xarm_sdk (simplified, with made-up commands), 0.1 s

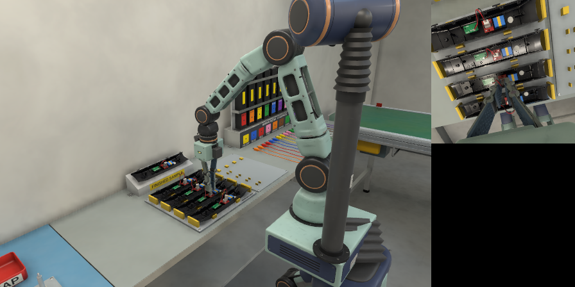R 420 49 863, 1 0 -100, 0 -100 0, 10. Base. Camera -306 800 1448, 63 -68 -37, -74 -67 -3
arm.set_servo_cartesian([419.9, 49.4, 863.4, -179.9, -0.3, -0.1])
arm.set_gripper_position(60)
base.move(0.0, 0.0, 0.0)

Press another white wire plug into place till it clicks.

arm.set_servo_cartesian([421.1, 49.0, 859.2, -180.0, -0.7, 0.1])
arm.set_gripper_position(0)
base.move(0.0, -0.1, 0.0)
